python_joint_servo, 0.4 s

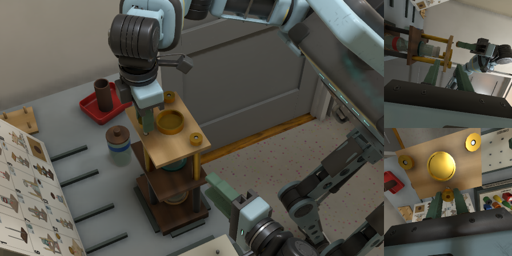R joints 144 16 -85 64 104 -108 -128, 591 -105 318, 0 0 -100, 1 100 0, 26. L joints 91 51 -55 114 130 -27 37, 528 68 272, 24 -97 0, -1 -1 100, 36. Torso joints 312. Camera 793 544 1066, -28 -59 -75, -90 43 -1
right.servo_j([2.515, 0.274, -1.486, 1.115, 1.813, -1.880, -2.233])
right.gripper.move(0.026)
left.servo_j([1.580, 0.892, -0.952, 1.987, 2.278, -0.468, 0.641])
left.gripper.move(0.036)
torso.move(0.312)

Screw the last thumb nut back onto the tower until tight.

right.servo_j([2.496, 0.284, -1.482, 1.139, 1.802, -1.869, -2.261])
right.gripper.move(0.016)
